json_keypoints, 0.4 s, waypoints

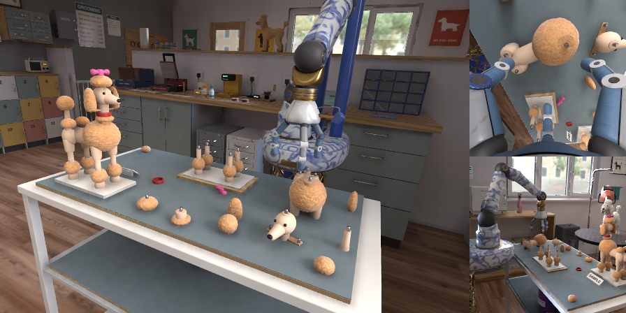R 464 119 166, 0 1 -100, 79 -61 -1, 115, tips 0 -66 147, 56 33 147, -57 33 147. Base. Camera 1176 278 385, -85 -42 -31, -45 89 5
{"arm": {"points": [464.5, 118.5, 286.3, 410.7, 160.6, 166.8, 517.3, 77.6, 165.9], "thumb": [0.0, -65.6, 146.9], "index": [56.5, 32.9, 146.8], "middle": [-56.9, 32.9, 146.6]}, "base": [0.0, 0.0, 0.000]}

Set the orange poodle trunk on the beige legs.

{"arm": {"points": [482.2, 162.2, 274.2, 435.5, 211.9, 154.5, 529.4, 114.4, 153.9], "thumb": [0.0, -65.5, 146.8], "index": [56.8, 33.0, 146.8], "middle": [-56.9, 32.6, 146.4]}}
